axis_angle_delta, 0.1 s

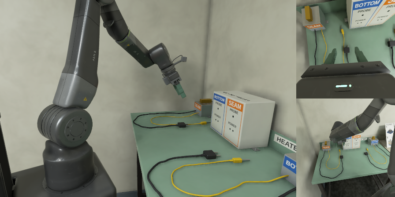R 593 80 174, 45 -21 -87, -43 -90 0, 58. Camera 17 -554 355, 50 83 -24, 85 -52 0

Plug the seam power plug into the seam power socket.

position: 0.0 0.0 -2.0
